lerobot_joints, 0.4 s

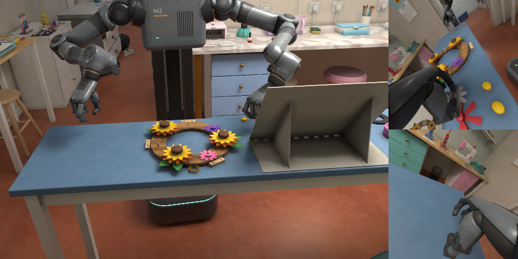R joints -3 65 -17 131 22 -83 79, 488 -354 84, 1 0 -100, 82 -57 1, 26, tips 17 17 107, 27 76 109, 6 43 75, -13 40 67. L joints 33 70 -39 104 101 -60 -48, 542 249 54, 0 0 -100, -28 96 0, 6, tips 16 -30 108, 25 -60 109, 6 -45 64, -14 -43 56. Torso joints 611. Base. Camera 1541 -133 603, -86 13 -49, 16 99 -2
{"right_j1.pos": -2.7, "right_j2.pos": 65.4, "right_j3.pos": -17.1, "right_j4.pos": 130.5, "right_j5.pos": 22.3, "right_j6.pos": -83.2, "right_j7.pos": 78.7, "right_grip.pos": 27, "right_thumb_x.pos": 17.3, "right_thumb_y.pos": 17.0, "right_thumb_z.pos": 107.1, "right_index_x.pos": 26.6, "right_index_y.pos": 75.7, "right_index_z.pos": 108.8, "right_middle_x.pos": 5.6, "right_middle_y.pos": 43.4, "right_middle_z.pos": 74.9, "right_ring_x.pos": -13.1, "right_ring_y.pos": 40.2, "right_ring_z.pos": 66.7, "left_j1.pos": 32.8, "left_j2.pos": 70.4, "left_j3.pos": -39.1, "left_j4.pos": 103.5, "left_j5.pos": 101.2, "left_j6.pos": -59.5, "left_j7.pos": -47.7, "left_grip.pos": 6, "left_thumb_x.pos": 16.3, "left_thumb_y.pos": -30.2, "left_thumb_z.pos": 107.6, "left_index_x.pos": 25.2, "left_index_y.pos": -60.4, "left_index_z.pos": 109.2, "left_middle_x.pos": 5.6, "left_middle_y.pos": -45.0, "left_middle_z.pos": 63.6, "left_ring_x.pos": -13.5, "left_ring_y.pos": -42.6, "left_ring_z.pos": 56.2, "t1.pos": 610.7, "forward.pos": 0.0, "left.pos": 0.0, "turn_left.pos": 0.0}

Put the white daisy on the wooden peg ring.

{"right_j1.pos": -2.8, "right_j2.pos": 65.4, "right_j3.pos": -17.1, "right_j4.pos": 130.5, "right_j5.pos": 22.2, "right_j6.pos": -83.1, "right_j7.pos": 78.7, "right_grip.pos": 28, "right_thumb_x.pos": 17.4, "right_thumb_y.pos": 17.0, "right_thumb_z.pos": 107.0, "right_index_x.pos": 26.2, "right_index_y.pos": 75.5, "right_index_z.pos": 108.8, "right_middle_x.pos": 5.6, "right_middle_y.pos": 43.4, "right_middle_z.pos": 75.0, "right_ring_x.pos": -13.2, "right_ring_y.pos": 40.2, "right_ring_z.pos": 66.2, "left_j1.pos": 41.1, "left_j2.pos": 61.6, "left_j3.pos": -46.0, "left_j4.pos": 105.7, "left_j5.pos": 90.3, "left_j6.pos": -57.6, "left_j7.pos": -32.8, "left_grip.pos": 0, "left_thumb_x.pos": 18.4, "left_thumb_y.pos": -38.3, "left_thumb_z.pos": 104.4, "left_index_x.pos": 24.2, "left_index_y.pos": -53.0, "left_index_z.pos": 105.5, "left_middle_x.pos": 5.6, "left_middle_y.pos": -45.0, "left_middle_z.pos": 63.5, "left_ring_x.pos": -13.4, "left_ring_y.pos": -42.4, "left_ring_z.pos": 56.6, "t1.pos": 611.4, "forward.pos": 0.0, "left.pos": 0.0, "turn_left.pos": 0.0}
